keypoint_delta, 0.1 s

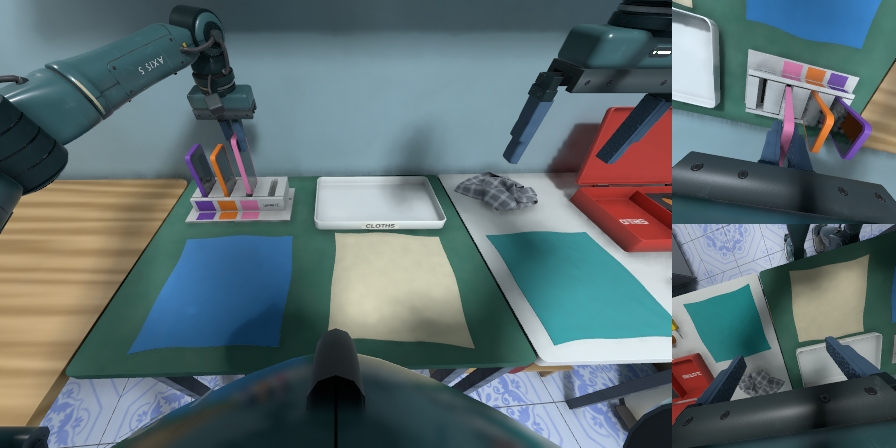R 281 152 279, 0 100 0, -100 0 0, 110. L -220 267 521, 0 99 13, -100 0 -3, 10. Base. Head 0 45. Camera 440, 0 71 71, 100 0 0

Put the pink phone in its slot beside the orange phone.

R500500500 L498519500511500501491500501 B500500500
